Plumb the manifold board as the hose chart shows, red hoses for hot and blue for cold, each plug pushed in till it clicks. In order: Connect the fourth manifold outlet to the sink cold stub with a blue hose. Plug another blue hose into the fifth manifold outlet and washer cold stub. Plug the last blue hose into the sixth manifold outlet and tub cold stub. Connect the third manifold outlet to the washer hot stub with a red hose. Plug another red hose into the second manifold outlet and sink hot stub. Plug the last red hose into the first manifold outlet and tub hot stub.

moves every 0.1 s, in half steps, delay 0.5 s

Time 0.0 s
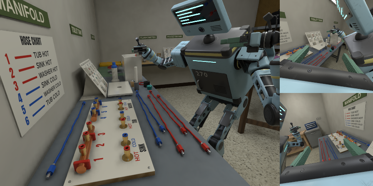C519 R499516556500507400400504500110e558555636 L599507432431508572573515567110e645579391

hold
Re496508495
Re490520488
Re484528483
Re484530480
Re483532477
Re478534473
R499502502e480532473
Re478530473
Re478530470
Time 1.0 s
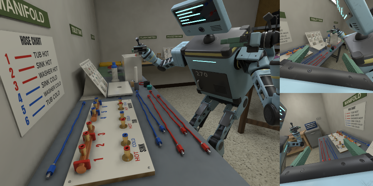C519 R499516556500507400400504500110e555560633 L599507432431508572573515567110e645579391

Re476530464
Re475528462
Re473528461
Re475526462
hold
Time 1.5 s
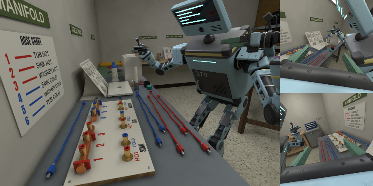C519 R499516556500507400400504500110e549569625 L599507432431508572573515567110e645579390

hold
hold
R493516478496490498492 L492504498494494494497
R483534455493480496480e484516471 L484508496488490489492
R474548434492470494500 L478512495483486484500
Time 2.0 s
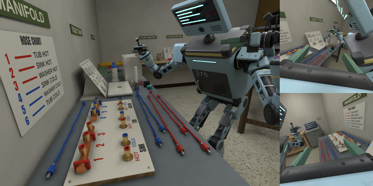C519 R499516556500507400400504500110e543575616 L599507432431508572573515567110e645579391

R474556422498466495489 L474514493481482481495
R480556423510470498500 L472514492477482479500
R485546435522476505496 L475514491477482479495
R492534451532484508500 L475514491477484479500
R498524465536490510496 L476516489477486479495
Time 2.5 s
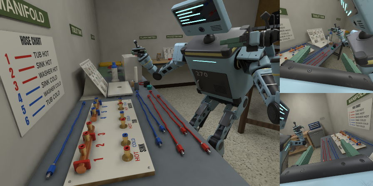C519 R495524545517503402402507483083e540577611 L596509431427521565568515571097e648574387

R502516479536496513500 L476516489477488479500
R502512483535498514497e472452501 L476518489476488478495
R504512484538498514500e472454494 L477518488475490475500
R504512484538498514496 L478518486477494476496
R501510485535498514500 L480518487477498476500e473448495
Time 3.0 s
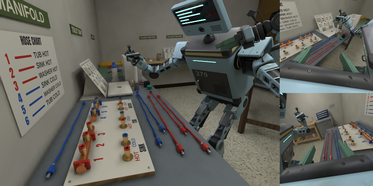C519 R493534531533524409406508468071e530568607 L589513429425545549561518577087e653557378

R503510486535498514497 L482520488475500475496e480446494
R502510488535498514500e475452487 L482520486477502474500e486444497
R502510488535498514496e479444493 L482520486477504474496e482450500
R501508489534498516500e482444491 L484520487477506474500e478454499
R500510491534498516497e481448485 L484520487480506474496e474458506
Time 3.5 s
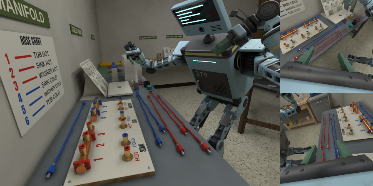C519 R494537527530557424405507468064e523556606 L583518426436570531561522576078e648542375

R500510491534498516500e483452482 L485518485480508473500e475460505
R502510492536498517496e483454477 L485520485480510473497e474458506
R502508492535498519500e484454475 L485518485480510473500e475460509
R499506493533498520497e485456474 L483518484480508473495e470462509
R498508495533498520500e488456476 L480520482477508474500e469464515
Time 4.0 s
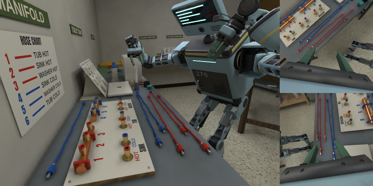C519 R494539524521582448405504468054e517542602 L579523422456588517569521569066e642529375

R499508497533498520496e490456476 L474520484477508476494e469460515
R499506497534498521500e491454475 L467520485476508478500e470454518
R500506496534498521497e493454471 L461522484472506480493e464450524
R500506496532498521500e494456469 L454524484469504481500e457452529
R499506497532498521496e495454470 L448524486470504484493e454452535
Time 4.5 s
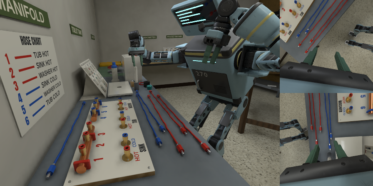C519 R494542522506597477406498466047e513530596 L574529418481598502579514559058e635519378

R497504496533498520500e499448468 L444526486469504486500e450456539
R500502496533498520496e503440465 L441526487468502487495e449454545
R500504496532498521500e504438463 L446534487468502487500e451458549
R499506497532498521500e506442460 L454544489468502487500e453464550
R498520499532498517500e504460459 L471550491473502488500e460472545
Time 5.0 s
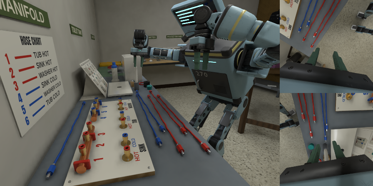C519 R494544522485598511408490462036e511518588 L562535413501597475585513551038e624506385

R500534500531498514500e499476459 L483552493477500488500e468476539
R499534502522498510500e498488470 L493540496484500492500e478484529
R499528502512500507500e500492479 L496526498491500495497e486492518
R502520501508500502500e501492489 L500518500496500498500e494498508
R500510500e503490495 L500508500498500499500
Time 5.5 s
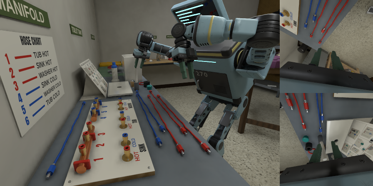C519 R493547521468587538411486457032e512504578 L551547410512585449588514545033e611496397

L500504500
R500502500
hold
hold
hold
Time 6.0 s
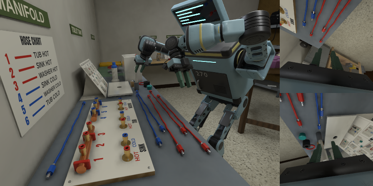C519 R493552521464581546412486455032e512501573 L550552409515581444588514545030e607493402

hold
B502501499
B508504496
B516509492
B526514488
B534519485
B542523481
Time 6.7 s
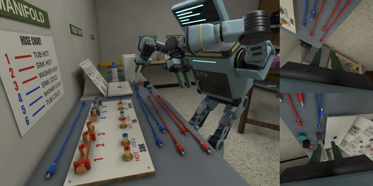C519 R493552521464581546412486455032e512501573 L550552409515581444588514545030e607493401

B548526478
B553528475
B557530473
B559531472
B561532472
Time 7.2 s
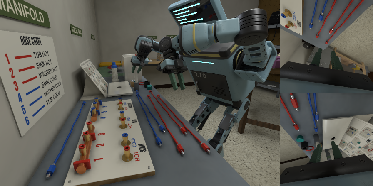C519 R485552514466581548410486459032e507501564 L536552399513581443590514540030e593493388

B562532472
B560532472
B557530473
B553528475
B548525478
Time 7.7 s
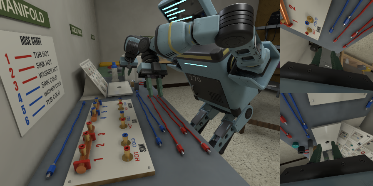C519 R466552498472581551406486470032e494501548 L504552379506581442594514530030e562493364

B542522481
B534518484
L503498503 B526515487
B518510491
B509505496
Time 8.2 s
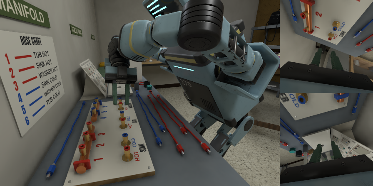C519 R449552487476581553403486478032e480501533 L477552365501581442597514522030e530493344

hold
hold
hold
hold
hold
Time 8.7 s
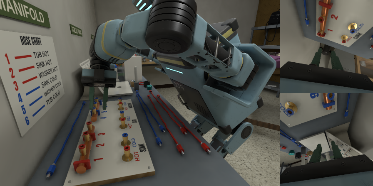C519 R440552482479581554403487482032e473501527 L463553359499581442597514518030e516493336

hold
hold
R473514502493498496497e504492501 L477510485496498499500
R444528503485498495500e501502504 L452522467495496497500
R422540502480506500500e494516501 L432534455495492495500
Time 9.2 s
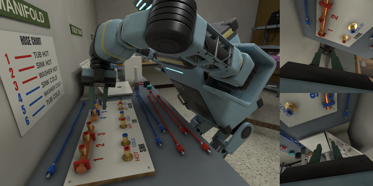C519 R441552483479581554403486482032e473501527 L464552360499581442597514518030e516493336

R414544500480512506500 L422540451495490495497
R407544503492512511500 L418546450500496500500
R407546503506506509500 L418550452505504505500
R418554503518496504500 L420558455505508507500
R430564502521490498500 L424568462502510509500
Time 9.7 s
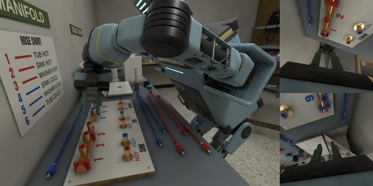C519 R428559483481587546402486486029e473502527 L453557353504579439597512522028e512498339

R447574499515490497500 L441574478501510506500
R462576496 L462574488
R476560497 L477560495500502502500
R486540497 L486538499
R494520499 L494518499
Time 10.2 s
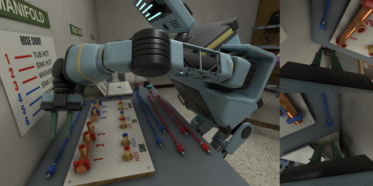C519 R408571484478582552402484485029e466510515 L434571342500581441597514520027e504512345

R498512500 L498510500
R498504500 L498504500
hold
hold
hold
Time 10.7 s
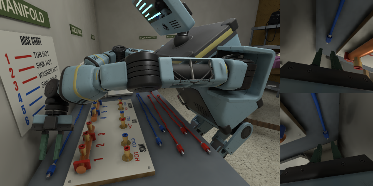C519 R402584484477581554403485482029e463518509 L428585340498581441597515518027e501522350

R493514503 L497516505500500500503
R487530505 L492534509500500500504
R487538505 L492544509
R489536504 L493540505
R494530501 L493534503
R496524499 L496524499
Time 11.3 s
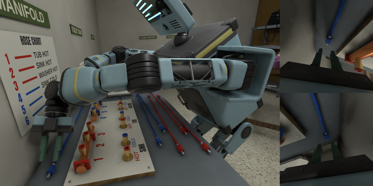C519 R401586484477581554403484482029e463519509 L427586341497581441597516518030e501523351

L498514500
R500504500
L498504500500502500500
R500504500500500500471 L498504500500502500469
hold
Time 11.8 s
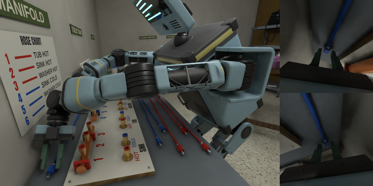C519 R399594485477581554403484482029e462524507 L426595342498581441597515518031e499530355

hold
hold
hold
hold
R504484499491506502500 L508484502509498504500
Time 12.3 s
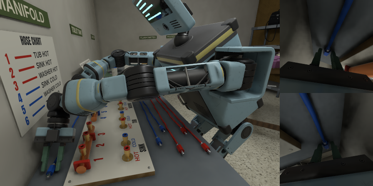C519 R399595484477581554403484482020e462525506 L426596342497581441597515517020e499531355

R511464498482510507500 L517464506519496508500
R517442497473514511500e513458554 L527444510525494509500
R521434498469516512500 L532436513529494510500
R521430496467518511500 L532432513532494511500
R519434496469518510500 L532434513532494511500
R519432496469518512500 L532434515532494511500e548456436
R520434494469518512500 L532434515532494511500
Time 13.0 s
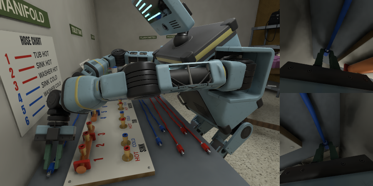C519 R400590484477585548403480488019e464520513 L428591343495585448596518520019e502523345

R521438488467518511500 L532438515532494511500
R523448478469516512500 L532448515531494510500
R525456466469516512500 L533460517531494510500
R526464454469518512500e516488522 L533468519532494511500
R529474441467518510500 L534480521532494511500
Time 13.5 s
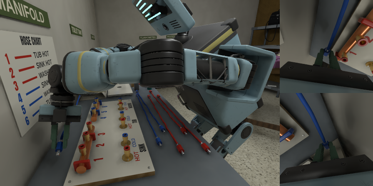C519 R406570483472593523406468515019e471512529 L437572347486596477593521532019e515511327

R533484431467516510500 L534488521531494510500
R534492423469516512500 L534498523531496510500
R534496417469518512500 L534502525532496511500
R535498411469518512500 L534506525532494511500
R535498409467516511500e488500479 L534506523531494510500
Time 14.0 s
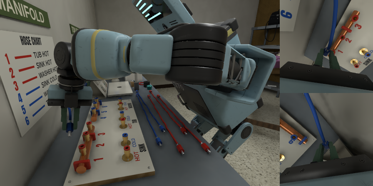C519 R412560474464593503413466537019e475510537 L445562351478597501589520542019e527510313

R535500409467516511500e485500472 L536506524530494512500
R537500412467518511500e482504468 L536506524530494512500
R536500414467518511500e480510461 L536506524532494511500
R534496417467518511500e479510455 L536502524532496511500
R531502429469518512500e480514459 L545506522531496510500
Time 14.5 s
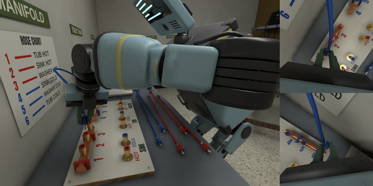C519 R422558452453587482424471559019e473511534 L455562358467591527584515552019e540517303

R526504444469518512500e484518470 L551508519530494512500
R520510465469516510500 L558512516528494512500
R512510482473514511500 L558512514525496509500
R507508495480510508500 L545510509519498506500
R504506501487508503500 L531508507514498503500
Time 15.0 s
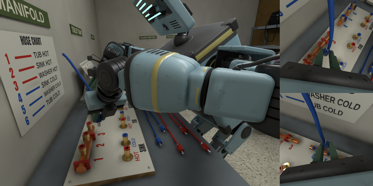C519 R432558428439571466439486578019e468513524 L466563365455574550579507560019e556524295

R502504502494504501500 L518506504
R500504502498502502500 L508504500502500500500
L504502501
L502500500
hold
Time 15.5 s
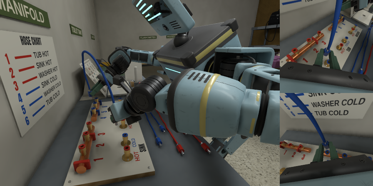C519 R436560423430558459449499586019e466520522 L479565368448558562577500564019e572531292

hold
hold
hold
R503512495 L507514506e504496499
R506524489 L516528510
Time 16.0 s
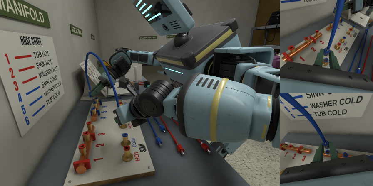C519 R436560423429557459450500586019e466520522 L480566368447558563577500564019e574531291

R504532491 L517536508
R503536495 L511538504
R500534498 L505534503
R500532498 L502532500
R500528500 L500528500
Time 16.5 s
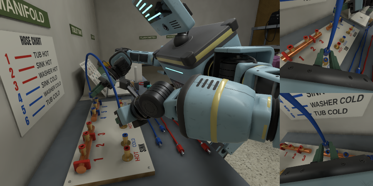C519 R436562422429557459450500586019e466521520 L482568369447558563576500564019e574531291

R500526500e499510496 L500528500
R500522500 L500524500
R500522500 L500526498
R500526500 L498524500
R500526500 L498530500
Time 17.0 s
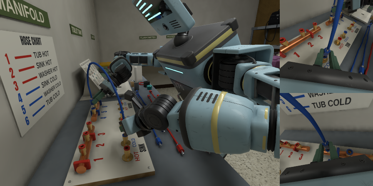C519 R437571421429557459450500586019e465527519 L483577370447557563577500564019e575533292

R498532500 L498536500
R498536500 L498540500
R498532500
hold
hold
